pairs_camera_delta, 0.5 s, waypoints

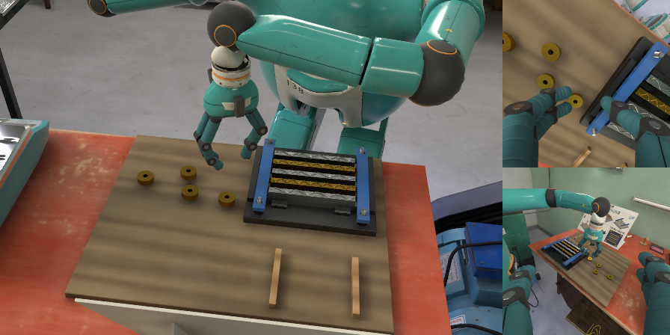R -140 -394 1123, 41 80 -44, -83 12 -55, 126, tips 0 -75 146, 12 74 147, -12 74 147. L -34 -22 1033, -2 78 62, 93 -21 30, 36, tips 0 27 145, 12 -26 146, -12 -26 147. Base. Camera 725, 3 -78 -63

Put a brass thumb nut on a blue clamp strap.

R: position x=+0 y=+0 z=+0 | L: position x=-70 y=+30 z=-7 rotation rx=+2.2 ry=-25.7 rz=-20.0 grip=+2 thumb thumb_x=+0 thumb_y=+1 thumb_z=+0 index index_x=+0 index_y=-1 index_z=+0 middle middle_x=+0 middle_y=+0 middle_z=+0 | base forward=+0 left=+0 turn_left=+0.0
